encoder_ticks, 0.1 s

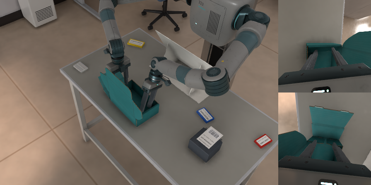R joints 86 36 -102 101 -95 71 -23, 606 -160 84, 3 9 -100, -100 3 -3, 71. L joints 88 18 -111 110 -124 79 21, 600 48 74, 40 9 -91, 90 17 41, 62. Torso joints 764. Base. Camera 1270 761 1285, -44 -50 -75, -76 65 1
3025,2462,884,3193,963,2851,1782,71,3044,2251,783,3298,638,2944,2291,62,764,0,0,2048

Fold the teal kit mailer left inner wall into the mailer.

3012,2455,876,3176,961,2848,1774,73,3051,2266,773,3278,670,2870,2137,57,762,0,0,2048
